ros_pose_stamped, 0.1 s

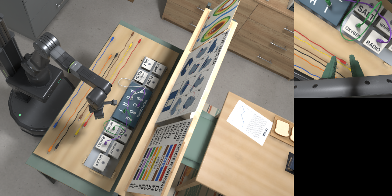R 602 -158 181, 6 4 -100, 61 -79 0, 30. Base. Camera 859 -644 1667, -4 43 -90, 90 41 16
pose: {position: {x: 0.6018, y: -0.1577, z: 0.1810}, orientation: {x: -0.946, y: -0.321, z: -0.033, w: 0.009}}
gripper: {position: 0.0298}
base: {forward: 0.0000, left: 0.0000, turn_left: 0.000}

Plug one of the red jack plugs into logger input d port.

pose: {position: {x: 0.5872, y: -0.1545, z: 0.1772}, orientation: {x: -0.920, y: -0.391, z: 0.038, w: -0.015}}
base: {forward: 0.0000, left: -0.0001, turn_left: 0.000}
